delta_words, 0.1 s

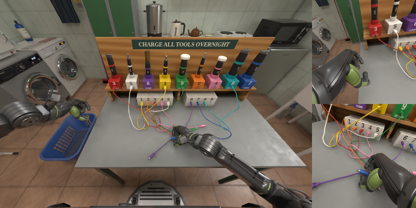R 95 557 270, -46 89 2, -4 -5 100, 13, tips 17 27 107, 17 67 108, 6 44 74, -10 40 66, -21 39 59. L -332 411 330, 44 88 16, 28 3 -96, 17, tips 17 -24 106, 17 -69 108, 7 -43 74, -10 -40 66, -21 -40 59. Base. Head 0 46. Camera 557, 0 72 70, 100 0 0

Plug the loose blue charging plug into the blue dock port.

R right 0 open 1t500500500i500500500m500499501r500500500l500500500 L right 0 tipaway 0 open 1t500501501i500499500m500500500r500500500l500500500 B500500500 E499500
